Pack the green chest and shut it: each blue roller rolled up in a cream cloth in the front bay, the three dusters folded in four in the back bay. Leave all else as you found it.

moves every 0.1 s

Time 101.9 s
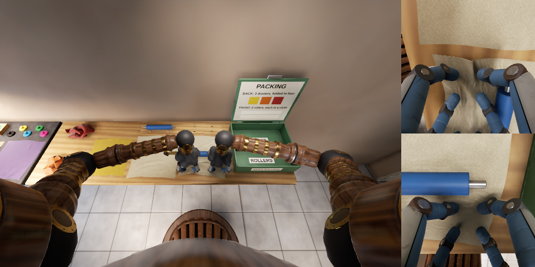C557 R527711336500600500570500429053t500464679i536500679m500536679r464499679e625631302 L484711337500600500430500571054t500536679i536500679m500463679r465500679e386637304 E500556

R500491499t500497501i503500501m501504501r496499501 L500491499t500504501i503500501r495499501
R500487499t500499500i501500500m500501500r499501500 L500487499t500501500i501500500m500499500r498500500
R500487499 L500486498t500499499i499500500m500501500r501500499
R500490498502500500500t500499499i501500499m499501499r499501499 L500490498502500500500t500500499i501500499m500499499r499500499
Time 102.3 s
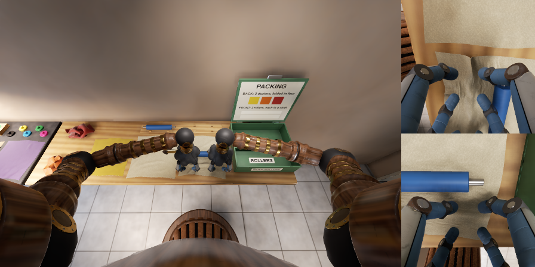C557 R527706336500600500570500429057t500462679i538500679m501538679r462500679e625629303 L484706336500600500430500571057t500538679i538500679m500462679r462500679e385636304 E500556

R499493498504500500500t500500499m499500500r500500499 L500494498504500500500t500499499i500500499m500500499r500500499
R499496497505500500500t500497500i504500500m500503500r497500500 L500496496505500500500t500503500i504500500m500496500r497500500
R500497495505500500500t500499500i502500500m500502500r499500500 L500497496505500500500t500501500i502500500m500498500r499500500
R500497494505500500500t500495500i505500500m500505500r495500500 L500497494505500500500t500505500i505500500m500495500r495500500
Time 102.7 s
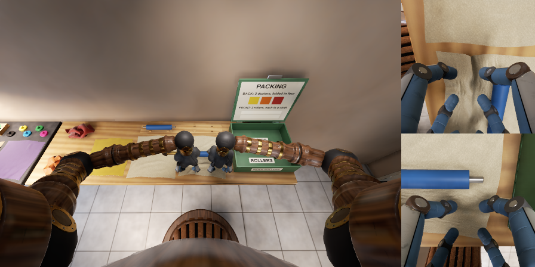C557 R527705335500600507570505429061t500460679i540500679m500540679r460500679e627629302 L484704335500600507430495571061t500540679i540500679m500460679r460500679e384636304 E500556

R500497494505500500500t500499500i501500500m500501500r499500500 L500497494505500500500t500501500i501500500m500499500r499500500
R500498493505500500500t500495500i505500500m500505500r494500500e502503495 L501498493506500500500t500505500i505500500m500494500r494500500
R500499493505500500500t500499500i501500500m500502500r498500500e502504494 L500499493506500500500t500501500i501500500m500499500r499500500
R499498493505500500500t500494500i506500500m500506500r494500500 L500499493505500500500t500506500i506500500m500494500r494500500
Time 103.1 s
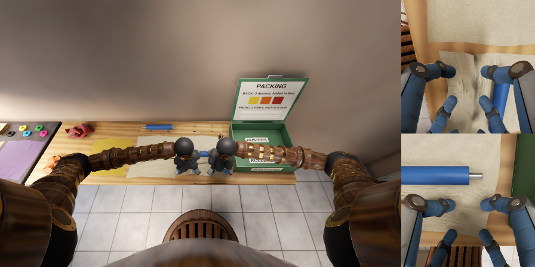C557 R527704332500599515570511429069t500456679i544500679m500544679r456500679e628630300 L484703333500599516430489570068t500544679i543500679m500456679r456500679e382636303 E500556

R499498492506500499500t500499500i501500500m500501500r499500500 L500498493505500500500t500501500i501500500m500499500r499500500
R500499493506500499500t500494500i506500500m500506500r494500500 L501498492505500500500t500506500i506500500m500494500r494500500
R500499493505500500500t500499500i501500500m500501500r499500500 L501499493505500500500t500501500i501500500m500499500r499500500
R500499494505500500500t500494500i506500500m500506500r494500500 L500500494505500500500t500506500i507500500m500494500r494500500
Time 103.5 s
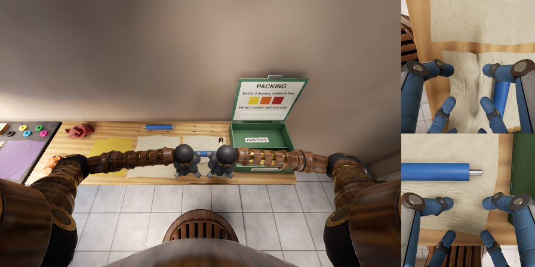C557 R527703330500597523570516431077t500451679i548500679m500548679r452500679e629630298 L485703331500597523430483569077t500548679i548500679m500452679r452500679e382636301 E500556

R500500495505500500500 L500499495505500500500m500495500r495500500
R500500496503500500500 L500499496504500500500
Rm500502500
hold
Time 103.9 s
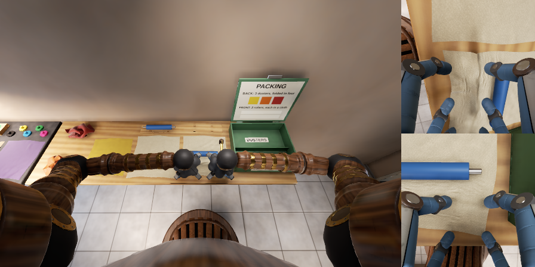C557 R527703329500596527570519431085t500447679i552500679m500552679r448500679e629630298 L485703330500596528430480569086t500553679i553500679m500447679r447500679e381636301 E500556

hold
hold
R499499499501500500500
L500500499
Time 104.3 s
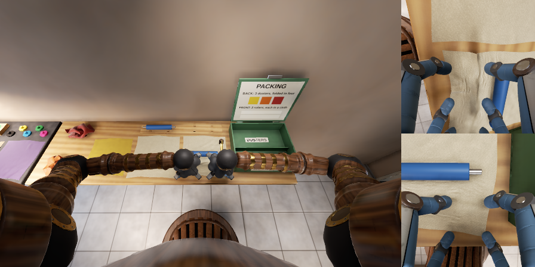C557 R526703329500596528570520431086t500447679i552500679m500552679r448500679e629630298 L485703330500596528430480569086t500553679i553500679m500447679r447500679e381636301 E500556

L499501499
hold
hold
R500502499 L500502501
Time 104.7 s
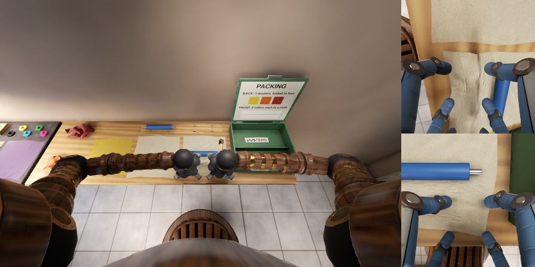C557 R526703329500596528570520431086t500447679i552500679m500552679r448500679e629630298 L485703330500596528430480569086t500553679i553500679m500447679r447500679e381636301 E500556

R499505499 L500504502
R498507500 L500506502
R498508500 L500508502
R499508501 L500508503
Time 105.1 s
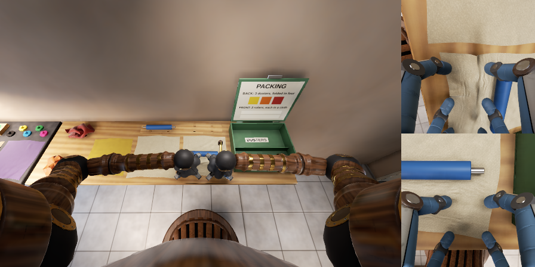C557 R526707330500596527570519431086t500447679i552500679m500552679r448500679e628631298 L485707332500596528430480569086t500553679i553500679m500447679r447500679e381636301 E500556

R499508501 L500507503
R498506501 L500505503
R498503501 L500503502
R499502502r499500500 L500502502
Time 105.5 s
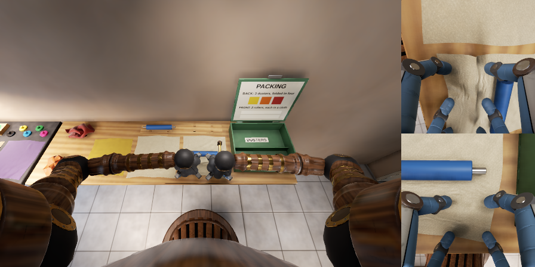C557 R525709331501596527570519431086t500447679i552500679m501553679r448500678e628632298 L485708333500596527430481569085t500553679i553500678m500448678r447500679e382637301 E500556

R499502503 L499501503
R499502504 L499501504
R499502504m499501500 L500501505
R499502503r498500501 L500501504m499499501
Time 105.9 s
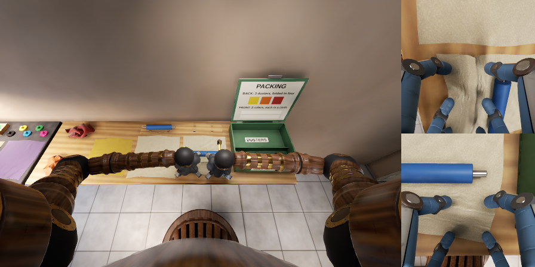C557 R525709332501596527570519431086t500447679i552500679m500553678r448500678e627632299 L485708335500596527430481569085t500553679i552500678m500448678r447500679e382637301 E500556

R499502503 L500501503
R499502504 L500501503i501500501
R500502505m500500501r498499501 L499501504m499498501
R500502505 L499501504
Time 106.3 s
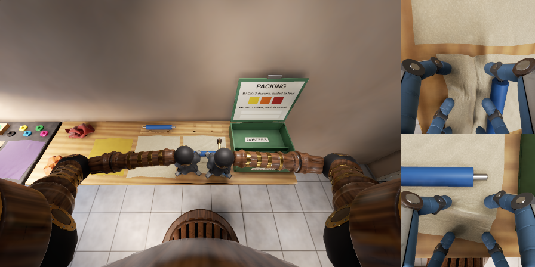C557 R525709334500596526570519431086t500447679i552500679m499553678r448501678e627631299 L485708336500596527430481569086t500553679i553499679m500447679r447500679e382636302 E500556

R500502505r498498501 L500502504
R500502505 L500502504
R501502505 L500502503i501501501
R501502505m501501501 L500502503
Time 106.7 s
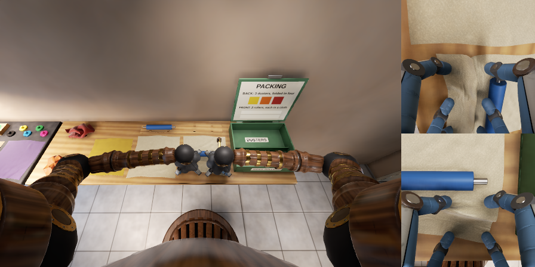C557 R525709335500596526570519431085t500447679i552500679m499552678r447500679e627631300 L485708338500596527430481569086t500553679i553500679m500447679r447500679e382636302 E500556

R501502505r498499501e499502498 L500502503
R501502504 L499502503
R501502504m502501501 L499502503
R501502504 L500502503
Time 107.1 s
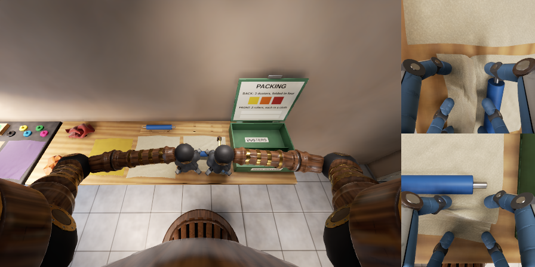C557 R525709337500596527570519431085t500447679i552500679m500552679r447500679e627631300 L485708339500596527430481569086t500553679i553500679m500447679r447500679e382636303 E500556

R500502504 L500502503
R500502503m502502501
R501502502r499499501 L499502502m499499500
R501502502
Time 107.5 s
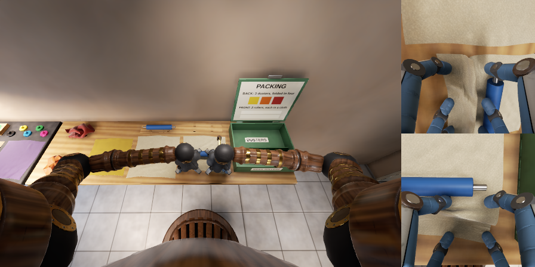C557 R525709338500596526570519431085t500447679i552500679m500552679r446500679e627631300 L485708339500596527430481569086t500553679i553500679m500447679r448499679e382636303 E500556

Rm501502501 Li501501500r499501500
Rr500500501
hold
R500503500501500500500t500502500i499500500m500499500r502500500 Lt500498499i499500500m500502500r501501500
R501503500498500500500t500504499i495500499m500494499r506500499 L499502500498500500500t500496499i495500499m500504499r504500499
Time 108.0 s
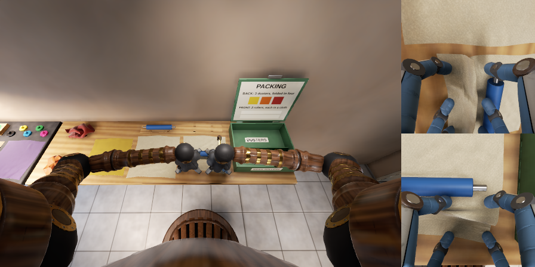C557 R525709338500597526570518431084t500448679i552500679m501552679r447499679e627631300 L485709340500596526430481569085t500552679i552500679m500447679r448500679e382636303 E500556

R501503501496500500500t500508498i488500497m499488497r512501497 L499503500495500500500t500492498i489500498m500511498r511500498
R500503501494500500500t500512497i482500495m499481495r518501495 L500503500494500500500t500488497i483500495m500517495r517500495
R499502499494500500500t500512497i483500495m500484495r516501495 L500502499493500500500t500488497i484500496m500516496r516500496
R499501498494500500500t500511497i485500496m500485496r515500496 L500501498493500500500t500489497i485500495m500515495r515500495
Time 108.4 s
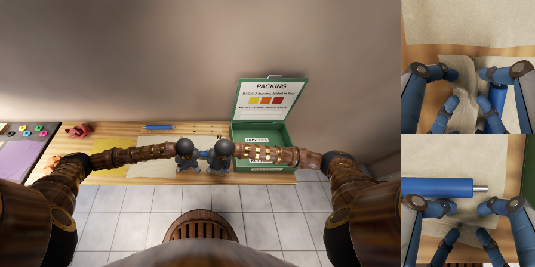C557 R525710337500599517570512429053t500461676i534500674m500534674r465500674e626631301 L485710339500599517430488571055t500538675i535500674m500464674r465500674e383636303 E500556

R500501498494500500500t500496503i509500504m500509504r492500504 L500501498494500500500t500505503i508500504m500493504r492500504
R500501499493500500500 L500501498494500500500
R500501498493500500500t500494504i511500505m500511505r490500505 L500501499493500500500t500507503i509500505m500490505r490500505
Rt500499501 Lt500500501i503500502m500497502
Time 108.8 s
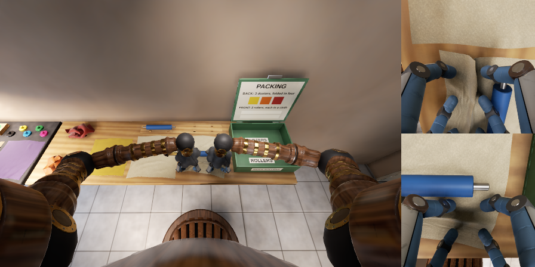C557 R525711337500600507570505429065t500457679i543500679m500542678r458500678e625630302 L485710338500600507430495571068t500544679i543501679m500457678r458500678e385636304 E500556

Rt500503500i499500501m500499501r501500501 L500500498i499499501m501501501r501500501
R500500498t500504499i497500499m500498499r503500499 Lt500498499i497499499m500503499r502500499
R500501497500500500500t500508497i490500497m500492497r509500497 L500501498t500494498i490499497m500510497r509500497
Rt500511496i484500494m500485494r515500494 Lt500489496i484500494m500516494r516500494
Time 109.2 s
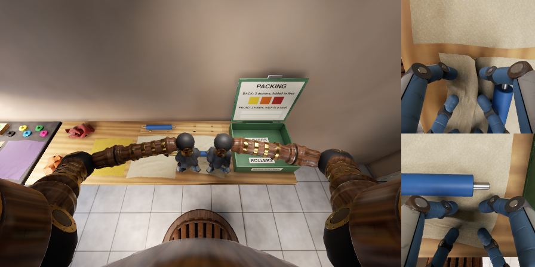C557 R525711336500600506570505429054t500463677i537500677m500537677r464500677e625630302 L485711338500600507430495571057t500539677i537500677m500463677r463500677e385636304 E500556

Rt500510496i485500495m500486495r514500495 L499500498t500498501i498500501m500502501r502500501
R500499498t500497502i504500502m500505503r496500503 L499500498499500500500t500500502i503500503m500498503r498500503
Rt500497504i505500505m500505505r494500505 Lt500502501i503500502m500497502r497500502
R500500498t500497502i503500503m500504503r496500503 L500499498t500493497i489500496m500510496r510500496
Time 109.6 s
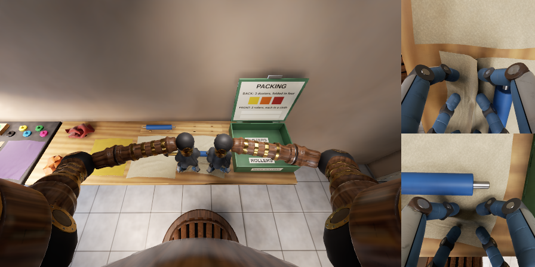C557 R525711336500600506570505429050t500465679i534500678m500534678r466500678e625631302 L485711337500600506430496571052t500537678i534500678m500466678r465500678e385636304 E500556

R500500498t500499501i502500501m500502501r499500501 L500500498t500491497i487500495m500513495r513500495
R500500498499500500500t500501500i500501500m500501501 L500500498t500499502i500500502m500500502r501500502
R500500498t500504499i495500498m500496499r505500498 L500500498t500502503i504500504m500497504r497500504
Rt500509496i487500495m500489495r512500495 L500500498t500501503
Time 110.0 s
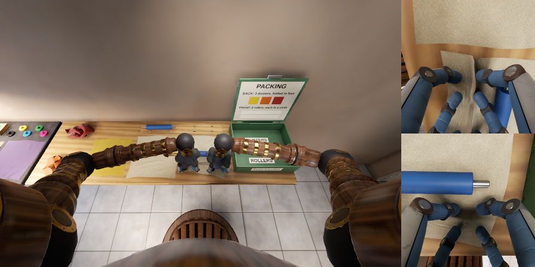C557 R525711336500600505570504429045t500467678i532500677m500532677r469500677e625631302 L485711337500600506430496571043t500533679i529500678m500471678r470500678e385636304 E500556

R500500498t500509496i487500495m500488495r512500495 L500499498t500498500i499500500m500501500r501500500
R500500498t500501502i501500503m500501503r499500503 L500500498t500491496i489500495m500510495r512500495
Ri504500505m500504505r496500505 L500500498t500486494i480500491m500519491r520500491
R499499498t500498503i503500504m500503504r497500504 L500500498t500487494i481500491m500519491r520500491
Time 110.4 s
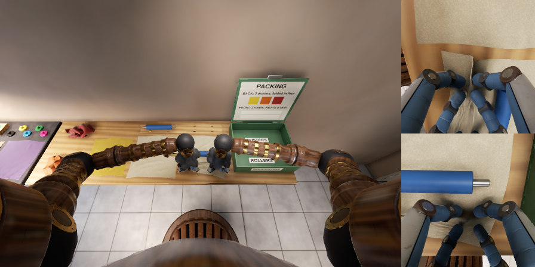C557 R525711335500600505570504428037t500471679i528500679m500528678r473500678e625631302 L485711336500600506430496571020t500522674i516500672m500483672r483500673e385636304 E500556

Rt500503501i497500501m500498502r502500502 L500499497r512500494
R500500497t500505500i496500500m500497501r503500501 L500499497499500500500t500495498i494500497m500507497r506500497
Rt500505500i495500500m499496500r504500500 Li496499499m500505499
R500501498t500501499i498500499m499499499r502500499 L500500498t500498500i496499499r504499499
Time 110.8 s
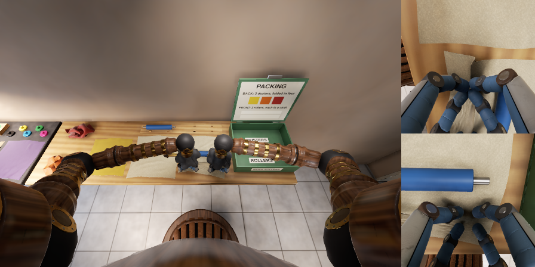C557 R525711335500600505570504429029t500476679i524500679m500524679r477500679e625631302 L485711336500600505430496571008t500516672i510501670m500489671r489501670e385636304 E500556

R500501498t500506497i490500495m499491496r510500495 Lt500511507i514499509m500487509r487499509
R500500497499500500500t500512494i482500490m500483491r517500491 L499499497t500507507i510499509m500491508r490499509
Rt500514493i479500489m500480489r520500489 L499499497t500502505i507499506m500494506r493499506
R500499497i486500492m500486492 L500499497t500498501i499500502m500501502r501500502
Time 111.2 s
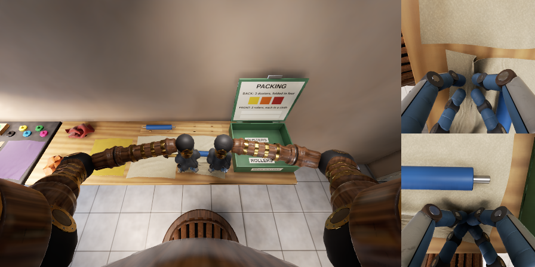C557 R525711334500600504570503428006t500486673i509499672m500511672r491499672e625631302 L485711335500600505430496571022t500522679i519500678m500481679r479500679e384637303 E500556

R500499497t500503499i495501498m500494498r505501498 L500500497t500495500i496500500m500504500r505500500
R500499497t500492505i511501507m500510507r490501507 L500500496499500500500t500495500i496500500m500504500r505500500
R500499497t500498505i507501507m500505506r493501507 Lt500495500i496500500m500505500r506500500
R500499497499500500500t500504504m500504505e498503498 L500499497t500495500i496500500r505500500
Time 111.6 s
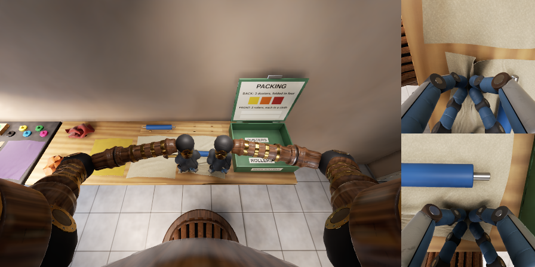C557 R525711333500600504570503429016t500482678i517500678m500517678r484500678e625631301 L485711334500600504430497571012t500516679i515500679m500485679r485500679e384637303 E500556

R500499497t500502501i499500502m500499502r501500502 Lt500495500i495500500m500505500r506500500
Rt500505500i496500500m500496500r504500500 L500500497t500495500i495500500m500505500r506500499
R500499498t500505500i495500500m500495500r505500500 L499500498499500500500t500495500i495500500m500505500r506500499
Rt500505500i495500500m500495500r505500500 Lt500494499i494500499m500506499r508500500
